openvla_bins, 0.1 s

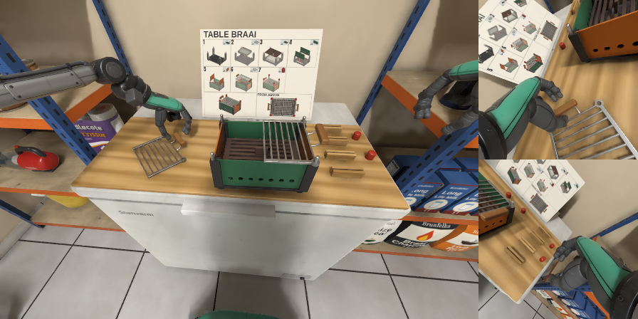R 385 -78 353, 2 69 72, -16 -71 69, 36, tips 15 21 124, 24 73 125, 6 72 125, -10 41 65, -21 39 59. L -193 -83 560, -1 72 69, -79 42 -44, 39, tips 15 -19 124, 24 -74 125, 6 -73 125, -10 -40 66, -21 -39 60. Base. Head 5 36. Camera 400, -2 -70 -72

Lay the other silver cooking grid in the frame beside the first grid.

128 128 128 128 128 128 97 128 128 128 128 128 128 128 128 128 128 128 128 128 128 128 128 131 131 128 128 128 85 128 128 128 128 129 128 128 129 128 128 128 128 128 128 128 128 128 128 128 128
